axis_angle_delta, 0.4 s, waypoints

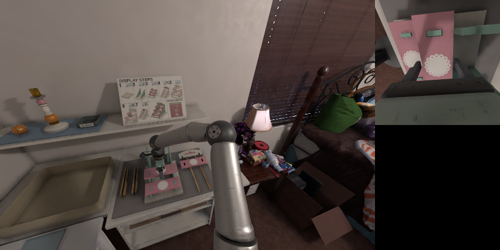R 565 134 110, 1 0 -100, 100 -2 1, 84. Camera 19 125 743, 83 -24 -51, -28 -96 0

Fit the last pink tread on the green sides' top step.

position: 0.3 -0.9 3.0
